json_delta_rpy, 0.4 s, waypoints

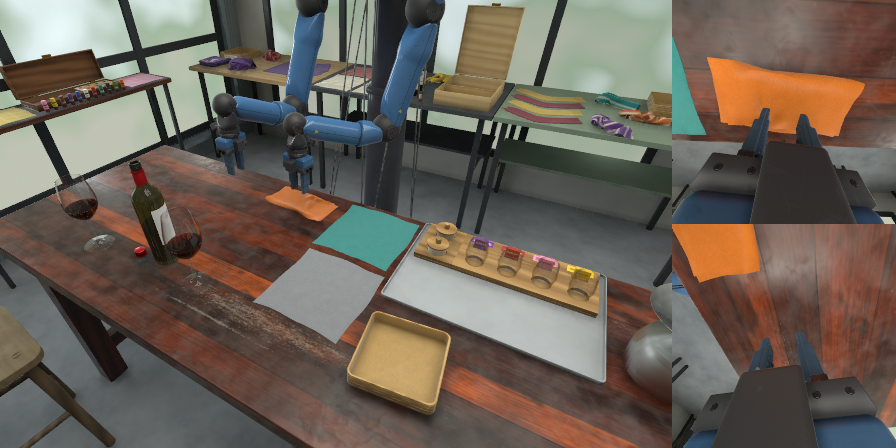R 516 -231 112, 1 0 -100, 100 8 1, 36. L 427 -16 67, 0 0 -100, -3 -100 0, 40. Base. Camera 1246 762 724, -64 -49 -59, -60 80 -1

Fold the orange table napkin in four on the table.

{"right": {"position": {"x": 0.8, "y": -0.7, "z": 0.2}, "rotation": {"roll": -0.1, "pitch": 0.0, "yaw": 0.0}}, "left": {"position": {"x": -0.4, "y": -1.5, "z": -2.4}, "rotation": {"roll": 0.0, "pitch": 0.2, "yaw": 1.5}}, "base": {"forward": 0.0, "left": -0.1, "turn_left": 0.0}}
